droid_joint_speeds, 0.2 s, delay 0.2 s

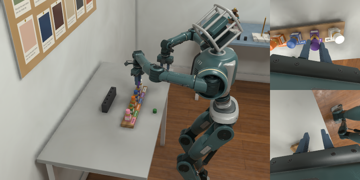R joints 86 68 -87 126 -91 91 160, 361 -266 133, -1 0 -100, -98 21 0, 35. L joints 91 -6 -95 55 -86 86 -139, 521 -73 126, 0 0 -100, -34 -94 0, 26. Torso joints 391. Base. Camera 141 1683 1208, 19 -82 -54, -98 -22 0

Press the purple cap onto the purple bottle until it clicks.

[0.00, 0.00, 0.00, 0.00, 0.00, 0.00, 0.00, 0.68, -0.09, -0.01, -0.05, -0.02, -0.05, -0.08, 0.00, 1.00, 0.000, 0.000, 0.000, 0.00]
